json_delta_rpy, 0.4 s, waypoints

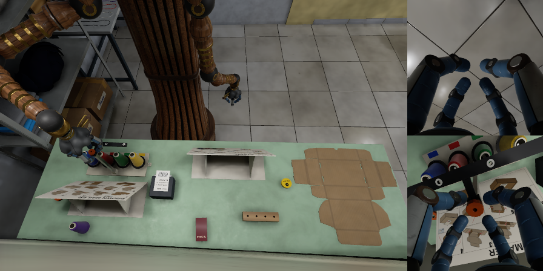R 605 -268 1065, 0 0 -100, 90 44 0, 43, tips 0 -31 179, 31 0 179, 0 31 178, -32 0 179. L -178 442 425, 0 0 -100, 0 -100 0, 30, tips 0 24 178, 25 0 179, 0 -25 179, -25 0 179. Base. Camera 973 334 1975, -46 -7 -89, -6 100 -5

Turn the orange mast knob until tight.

{"right": {"position": {"x": -0.1, "y": -0.1, "z": 0.6}, "rotation": {"roll": 0.1, "pitch": 0.0, "yaw": 44.9}, "thumb": {"thumb_x": 0.0, "thumb_y": 0.3, "thumb_z": 0.0}, "index": {"index_x": 0.5, "index_y": 0.1, "index_z": -0.8}, "middle": {"middle_x": -0.3, "middle_y": 0.0, "middle_z": -0.3}, "ring": {"ring_x": -0.2, "ring_y": -0.3, "ring_z": -0.7}}, "left": {"rotation": {"roll": -0.1, "pitch": 0.0, "yaw": 0.0}, "thumb": {"thumb_x": 0.0, "thumb_y": 0.8, "thumb_z": -0.1}, "index": {"index_x": 0.1, "index_y": 0.0, "index_z": 0.0}, "ring": {"ring_x": -0.1, "ring_y": 0.0, "ring_z": 0.0}}, "base": {"forward": -0.1, "left": -0.1, "turn_left": 0.0}}
